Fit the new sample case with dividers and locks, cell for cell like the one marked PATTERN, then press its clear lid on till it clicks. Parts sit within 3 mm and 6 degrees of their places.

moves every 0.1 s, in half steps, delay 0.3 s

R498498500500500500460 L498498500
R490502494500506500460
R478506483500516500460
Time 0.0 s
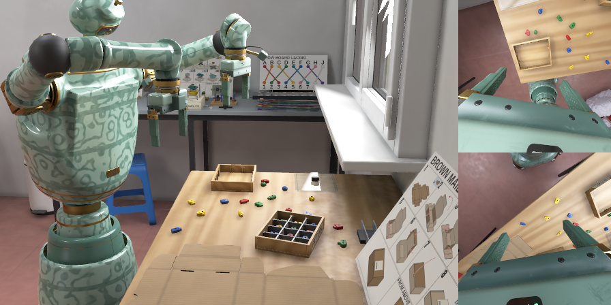C516 R459583575500600499549501587110e403522530 L504570640500600500451499413110e494530710

R455514465500530500460
R433520448500546500460
R413526434500560500477
R403530428500566502500
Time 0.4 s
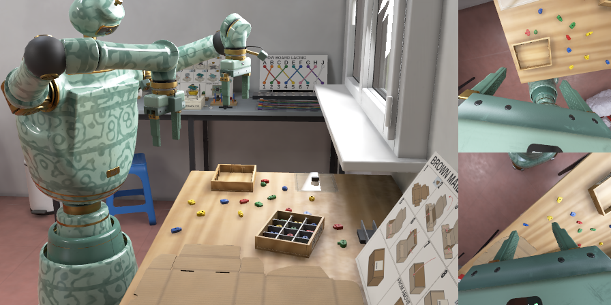C516 R456584572500600499556501583054e401523528 L504570640500600499451499413110e494530710

R401532424500570502500
R400532422500572502500
R400532420500570502500
R398532421498570502500
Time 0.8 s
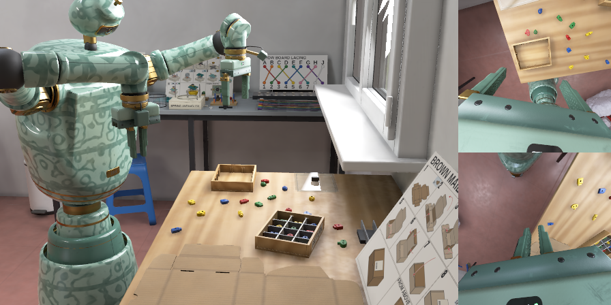C516 R438590558500600500586500551016e382528517 L504570640500600499451499413110e494530710

R398532421498570502500
R398532421498572502500
R398534421498572502500
R400534420498570502500
